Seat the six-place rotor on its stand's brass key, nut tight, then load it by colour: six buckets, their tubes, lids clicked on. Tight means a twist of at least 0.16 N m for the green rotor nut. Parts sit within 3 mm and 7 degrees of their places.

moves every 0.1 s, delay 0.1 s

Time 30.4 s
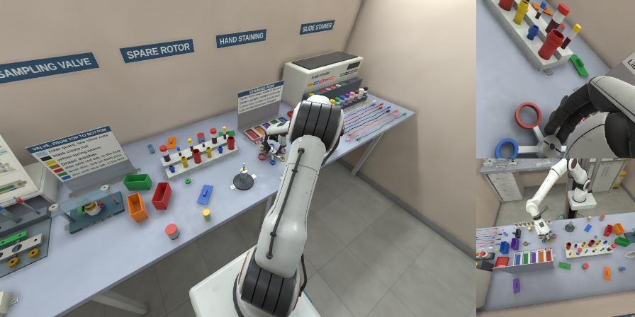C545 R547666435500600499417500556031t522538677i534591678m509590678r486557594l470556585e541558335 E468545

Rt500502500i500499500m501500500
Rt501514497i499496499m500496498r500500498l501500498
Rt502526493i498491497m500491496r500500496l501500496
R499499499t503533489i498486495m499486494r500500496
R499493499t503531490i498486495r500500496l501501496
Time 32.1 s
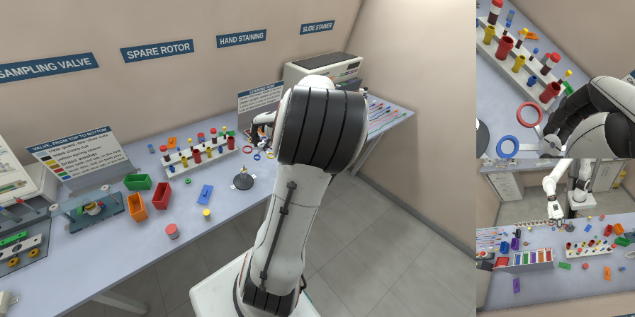C545 R525635410500600500432500574024t522543676i535588678m508587678r486559580l469559573e523534296 E468545

R466482460499510501500
R468487463499509501500
R473494468499507500500
R483504481499504500500
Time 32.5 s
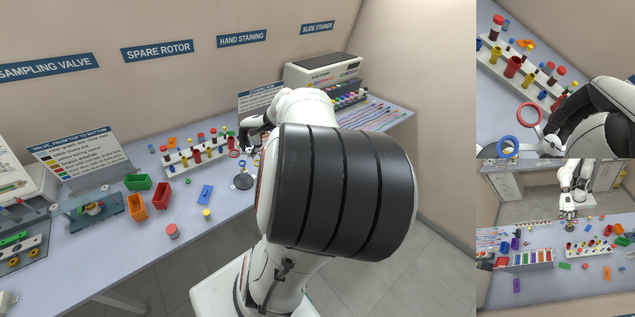C545 R510628393500600501445499583024t522543676i535588678m508587678r486561579l469560572e517531271 E468545

R493510493
R499509499
R500503500499500501500
hold
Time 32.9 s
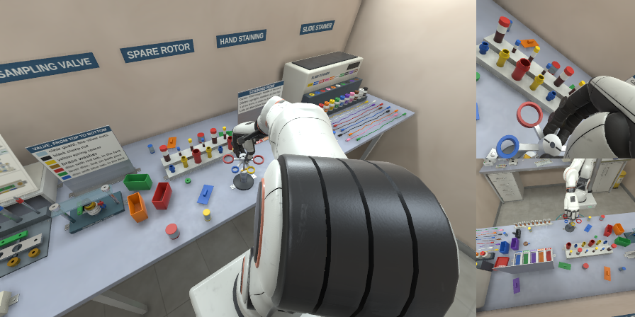C545 R506631387500600500448500585024t522543676i535588678m508587678r486561579l469560572e516532266 E468545

hold
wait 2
R501500500
hold
R501500500
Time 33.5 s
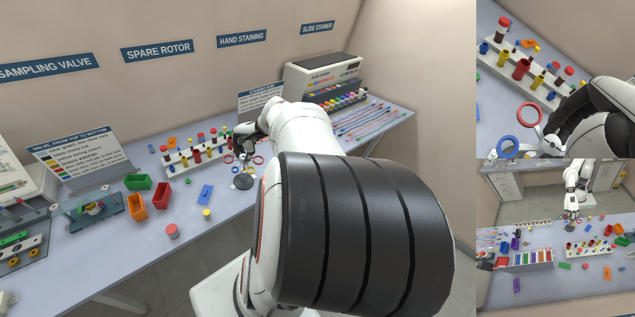C545 R506631388500600500448500585024t522543676i535588678m508587678r486561579l469560572e516532266 E468545

hold
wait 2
R501500500499499500500t501529490i496484494
R501501500498498500500
R501502501496498500500
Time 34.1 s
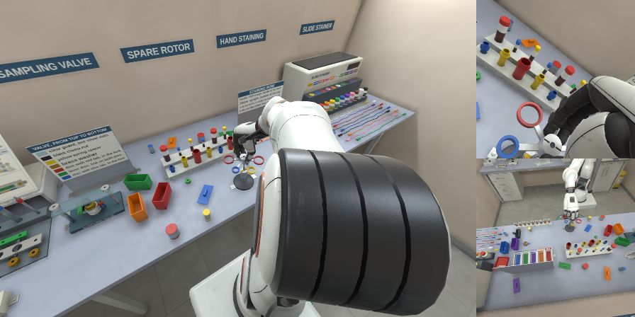C545 R506632388500600499447501585024t522542676i534588678m508587678r486561579l469560572e516531267 E468545

R501502501496497500500
R501503501496497500500
R502504500496497500500
R501506500
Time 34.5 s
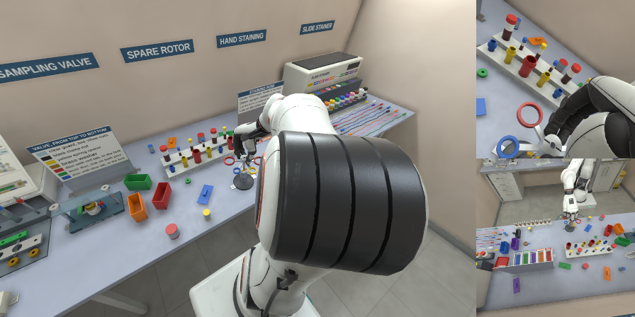C545 R507633388500600493444506582024t522542676i533588678m508587678r486561579l469560572e517531272 E468545

R500507499
R500508499
R500508500
R500507500
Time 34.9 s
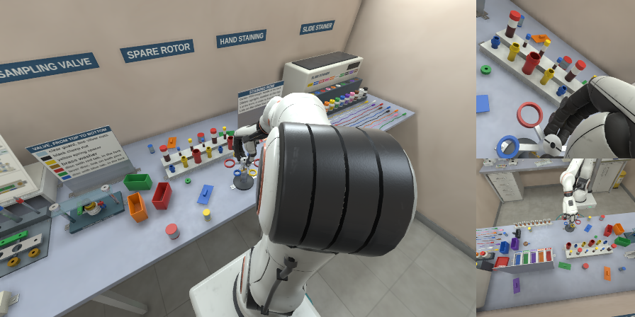C545 R507637388500600491443507582024t522542676i533588678m508587678r486561579l469560572e517531275 E468545

R500506500
hold
R500501500
hold
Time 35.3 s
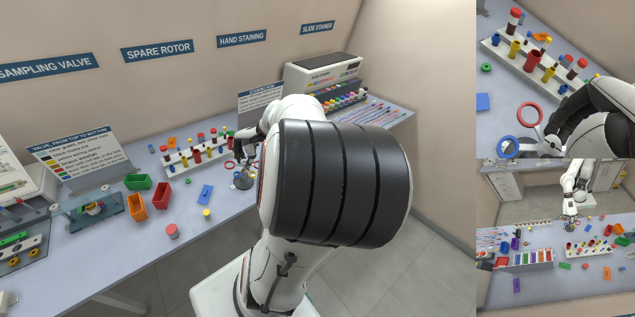C545 R507639388500600492443507582024t522542676i533588678m508587678r486561579l469560572e517531276 E468545

hold
R501503500
R501508499
R501511500
R500511500
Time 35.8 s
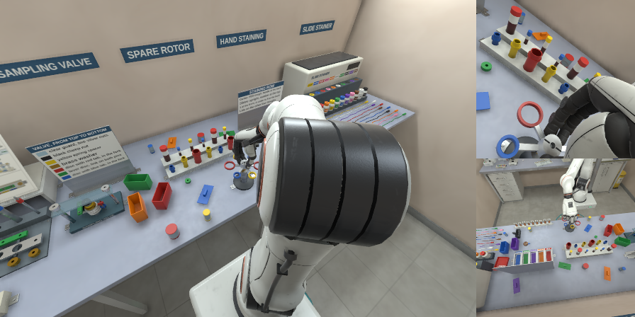C545 R507641388500600492443507582024t522542676i533588678m508587678r486561579l469560572e518531277 E468545

R501508500
R501506500
R501503500
hold
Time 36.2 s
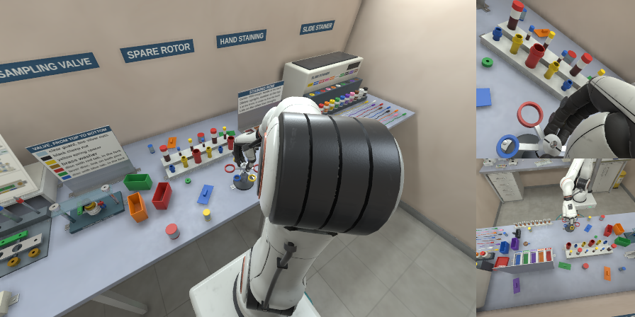C545 R507645388500600492443507582024t522542676i533589678m508587678r486561579l469560572e518531279 E468545

hold
Rt500522493i498488496m500489495
Rt500508498i499496499m500496498
Rt500499500i500501500m500501500
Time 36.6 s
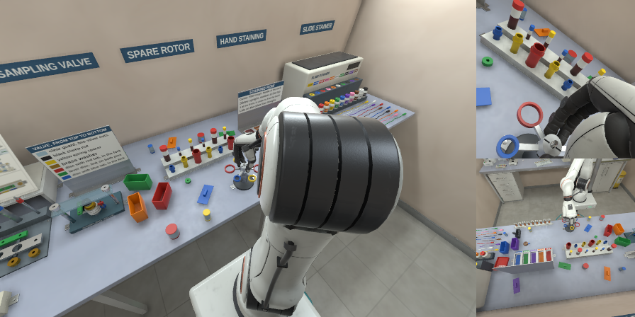C545 R507645388500600492443507582024t522542676i534589678m508587678r486561579l469560572e518531279 E468545

R500498500t500499500i500501500m500501500
R500493500t500498500i500501500m500502500
R499486499t500498500i500502500m500502500
R495476499500502499500t500495500i500506500m500507500r500499502l500499502
R489472499500506499500t500495500i500507500m500509500l500500504
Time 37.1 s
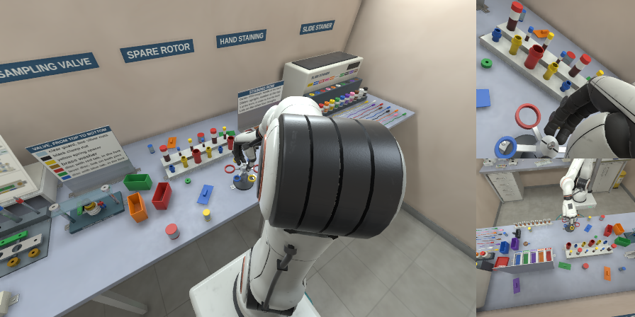C545 R507643388500600492443507582030t522539676i534591678m508590678r486561579l469560572e518531277 E468545

R479484499500511499500r500497508l500498505
R472501499501515499500r500498505l501497508
R471509499501516499500m501501500r500496506
R473509499501515499500r500498505l501500504
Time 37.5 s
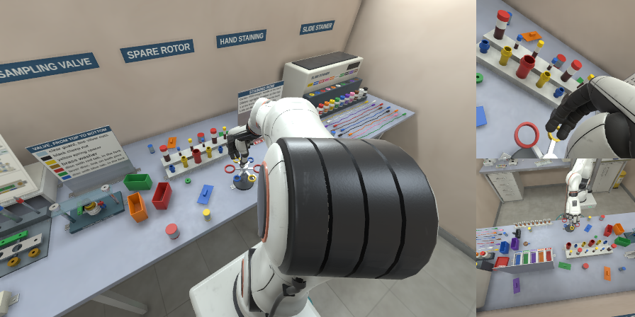C545 R499636388501600492456507590042t522534676i534598678m508598678r486558586l469557578e517531270 E468545

R475508499501513499500l501500503
R477507499501512499500r500500503
R478507499502512500500r500501502
R477507499502513500500r500501502
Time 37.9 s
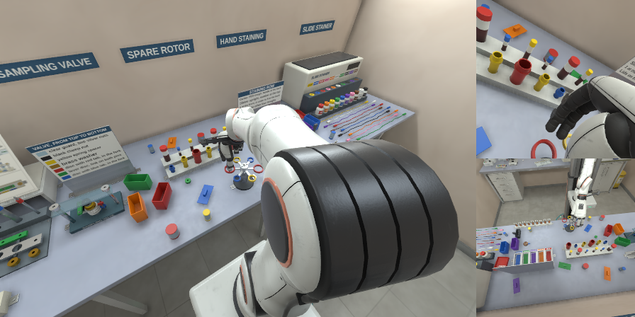C545 R488640387501600493476507597043t522534676i534598678m509599678r486556591l470556584e519531269 E468545

R477507499501513500500l500499501
R477507500501512500500
R476508500501513499500
R472509500501516499500r500500501
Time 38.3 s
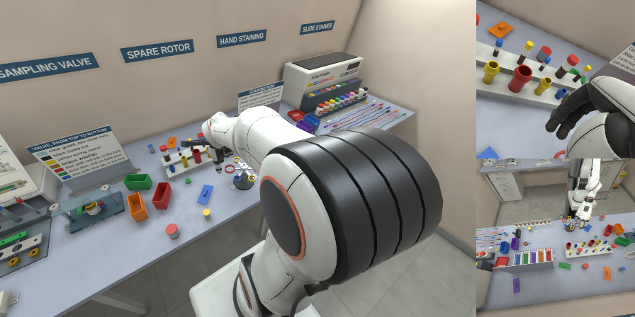C545 R478643387500600495494505600043t522534676i534598678m509599678r486557593l469555585e519531272 E468545

R470510500501517500500
R468511499502518500500
R468511499502518499500
R468511499501518499500
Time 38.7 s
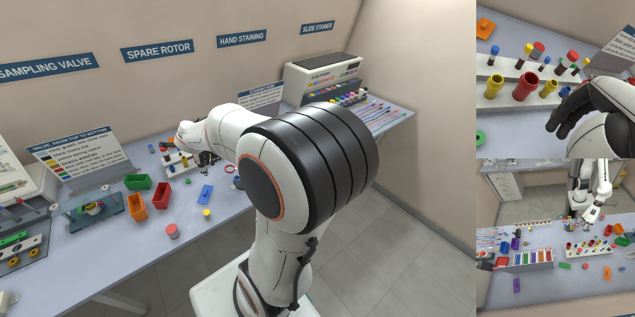C545 R465648387500600497520503598043t522534676i534598678m509599678r486557594l469555585e513531282 E468545

R467511500501518500500
R466511500501518500500
R469512499501517500500
R472515499501515501500
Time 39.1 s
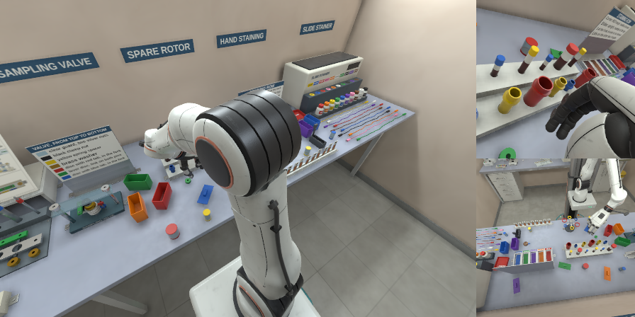C545 R450652387501600499547500588043t522534676i534598678m509599678r486557594l469555585e500534293 E468545

R477517499501513501500
R487516499500507500500
R496512500
R501506500500500501500
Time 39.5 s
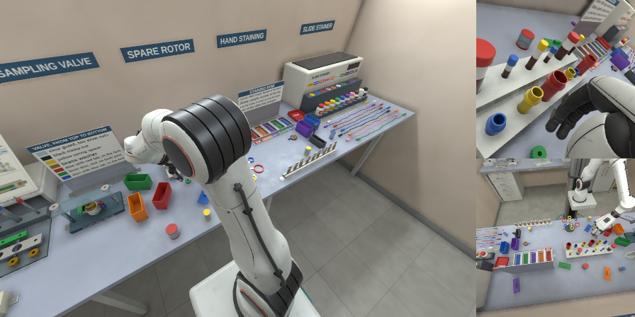C545 R440660387501600500562499578043t522534676i534598678m509599678r486557594l469555585e489540301 E468545

hold
hold
hold
hold
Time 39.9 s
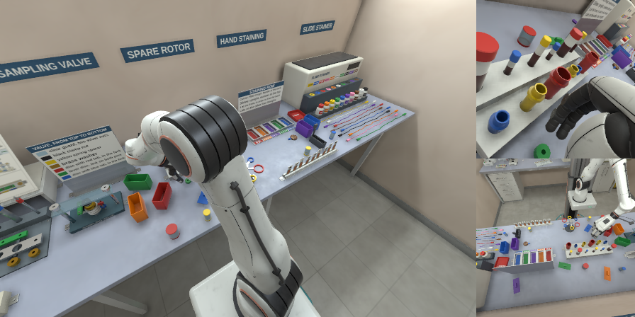C545 R440661387500600500562500578043t522534676i534598678m509599678r486557594l469555585e488540301 E468545

hold
hold
R501498499
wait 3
R501503499t500501500
R501508499
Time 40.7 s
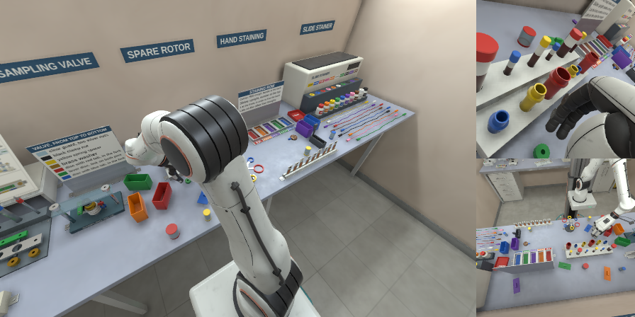C545 R440661387500600500562500578043t522534676i534598678m509599678r486557594l469555585e488540301 E468545

R501513498
R501516498499501500500
R501514499
R501510500500500501500
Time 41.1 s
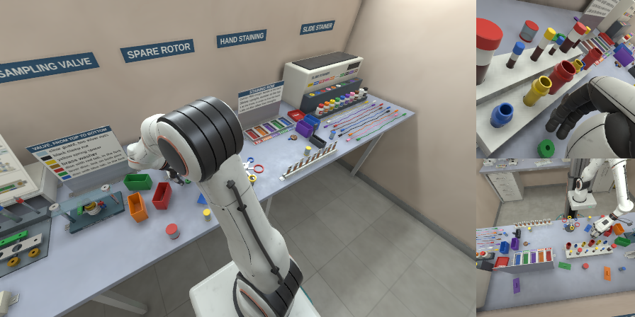C545 R440666386500600500563500578042t522535676i534598678m509599678r486557594l469555585e486541303 E468545

hold
R502501499
hold
hold
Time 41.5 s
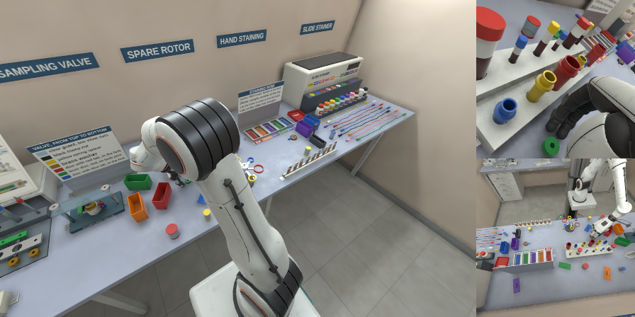C545 R440669387500600500563500578042t522535676i534598678m509599678r486557594l469555585e485542304 E468545

Rt499504500i500496500m500495500
hold
Rt500504500i500495500m500495500
Rt500504500i500495500m500495500
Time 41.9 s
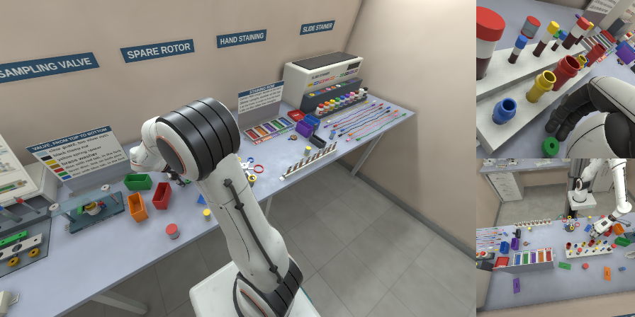C545 R440669387500600500563500578036t521538676i534596678m509594678r486557594l469555585e485542304 E468545

Rt500504500i500495500m500495500
Rt500504500i500494500m500495500
Rt500504500i500494500m500495500
Rt500504500i499493499m500495500
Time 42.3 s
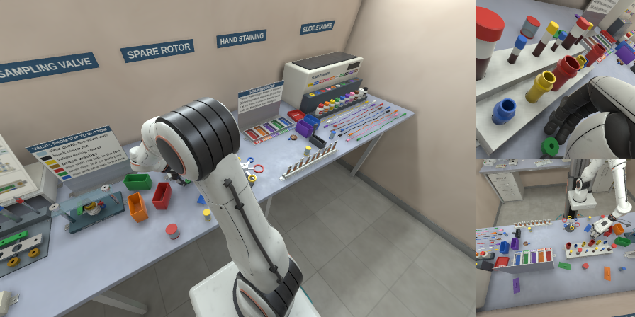C545 R440669387500600500563500578026t521543676i534592679m509588678r486557594l469555585e485542304 E468545

Rt500504500i499493499m500495500
Rt500499500i500493500m499500500
Rt500501500i500499500m500498499
Rt500506498i499499499m500497498r500501498l501501498
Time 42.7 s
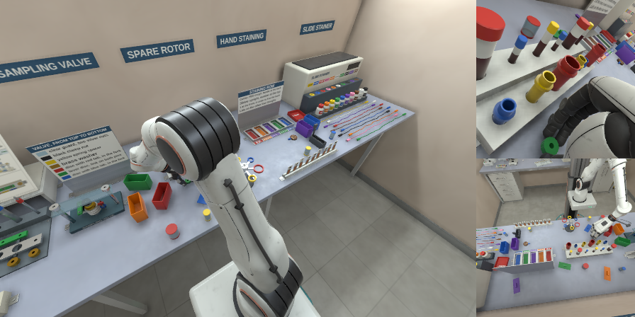C545 R440669387500600500563500578021t521543677i534586679m509586678r486557594l469555585e485542304 E468545

Rt501511497i499498498m500495498r500500496l501501496
Rt501512497r500500496
R501497500t501510498i499496499r500500496l501501496
R501491500r499500496l501501496
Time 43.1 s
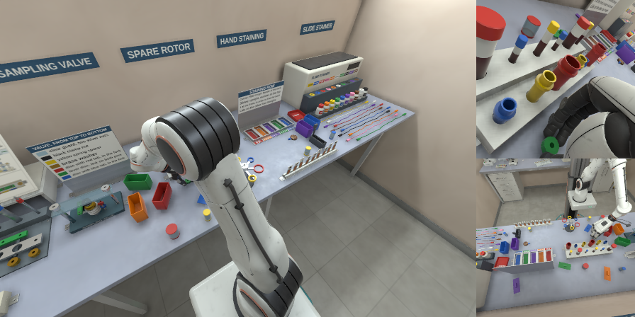C545 R440669386500600500563501578019t522546676i534587678m509585678r486557590l470556581e485542304 E468545

R503479500500499500500m500495498r499500496
R506465500500498500500r500501496l500501497
R516459500500495500500r500501496l500501497
R528461500500490500500
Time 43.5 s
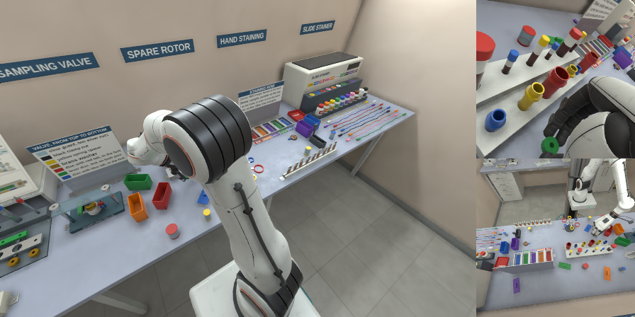C545 R442658387500600500561500580019t522546677i533587678m509585678r486557585l470558577e490539301 E468545

R539470500500486500500t500509498r500501496l500501497
R546478500500483500500
R551484500500482500500
R552486500500481500500r499502499l500501499
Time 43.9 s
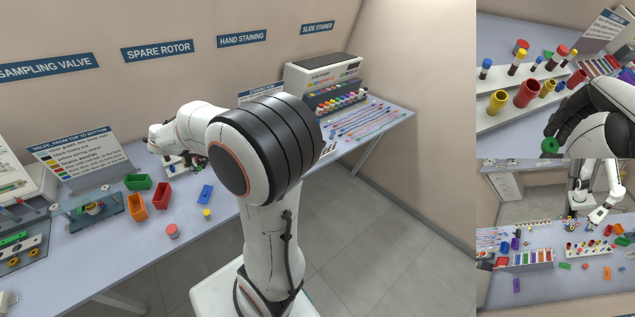C545 R459647387500600499541501591019t522546677i533587678m509585678r486558581l469559573e507532288 E468545

R550487500501482500500
R547487500501483500500
R543488500500485500500t499509497r500502499
R536490500500487499500
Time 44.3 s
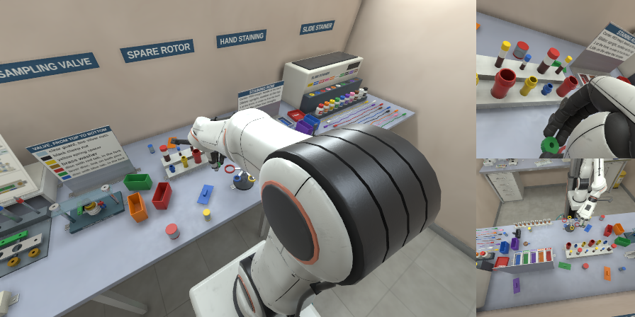C545 R480641387499600499515501599019t522546677i533587678m509585678r486560580l469560573e520531272 E468545

R531492500501489499500
R529493500501490499500
R528492500500490499500
R527492501500490499500
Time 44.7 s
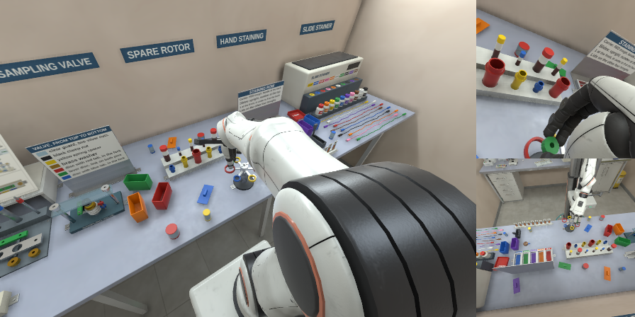C545 R494638387500600500498500600019t521546676i533587678m509585678r486561579l469560573e521532263 E468545

R527493501500490499500
R525494500500491500500
R520495500500493500500
R512498500500495499500
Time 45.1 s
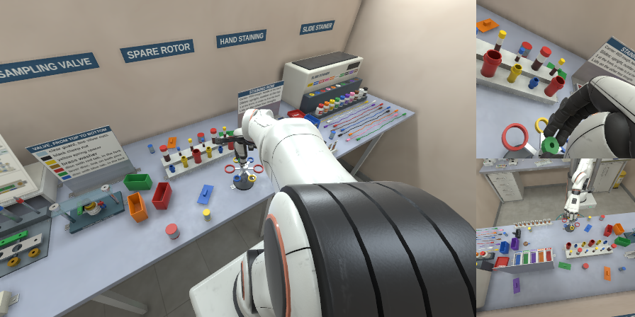C545 R505635387500600500484500599019t521546676i533587678m509585678r486561579l469560573e518532260 E468545

R505500500
R502500500
R500499500500500500500
hold
hold
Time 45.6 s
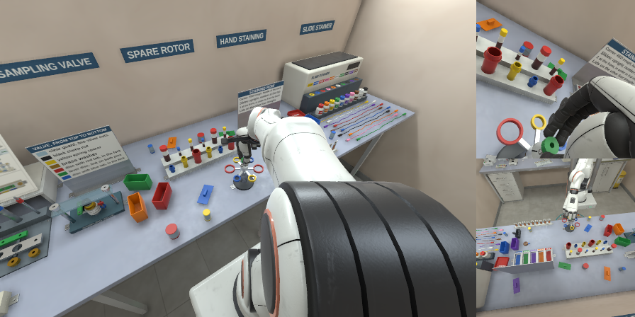C545 R507635388501600500481500598019t521546676i533587678m509585678r486561579l469560573e517532260 E468545

hold
hold
R500501500
R499501500
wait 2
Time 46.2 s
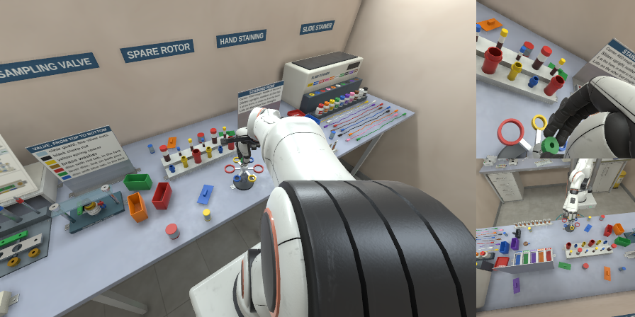C545 R506635388501600500481500598019t521546676i533587678m509585678r486561579l469560573e517532261 E468545

hold
R502502499501500500500
R503505498
R502507498501500500500
R501507500
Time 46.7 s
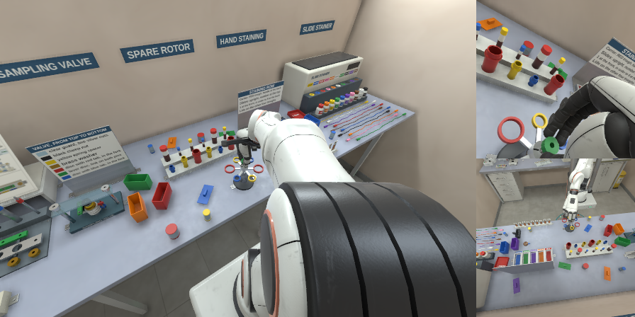C545 R507637387501600501481499598019t521546676i533587678m509585678r486561579l469560573e517532260 E468545

R500507500
R500506500
hold
hold
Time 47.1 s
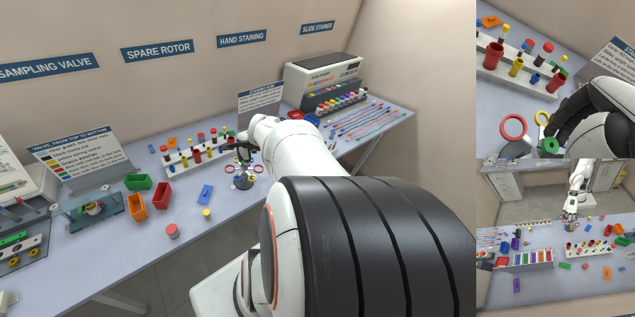C545 R507639387501600501480499598019t521546676i533587678m509585678r486561579l469560573e517532261 E468545

Rt501507499i500497499m499496499
Rt500502500i500499500m500499500
Rt500499500i500501500m500501500
Ri500501500
Rt500498500i500502500m500502500
Rt500498500i500503500m500503500
Rt500496500i499505500m500504500
Rm500505500r500499502l500499502
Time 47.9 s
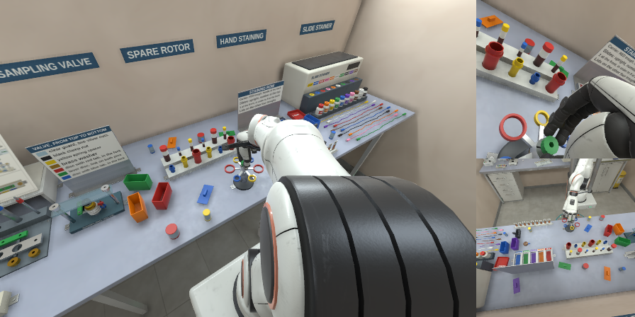C545 R507639387501600501480499598024t522543677i534590678m509588678r486561579l469560573e517532262 E468545

Rt500498500i500502500m500504500r500496505l501497504
Rr500497509l501497508
R501500499r500500506l500499505
R507500498r500499504l500500504
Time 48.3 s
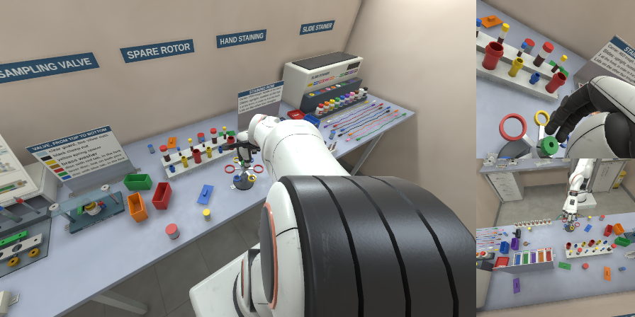C545 R507639387501600501481499598032t521540677i533593678m509593678r486558585l469557577e517532262 E468545

R513499497499500501500r500500503l501500502
R515499496l501500502
R515499495r500500503l501500502
R513500492i500496499r500500503l500500502
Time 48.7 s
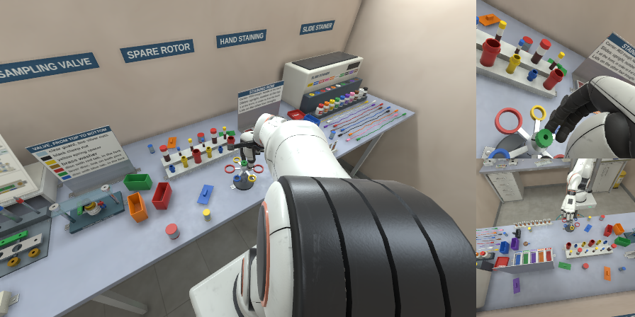C545 R511639386500600500480500598034t521540677i534596679m509593678r486558590l469557582e516532261 E468545

R509500488l500499502
R503501485i500495499r500499502
R498501484i500494499l501499501
R492501485i500493498
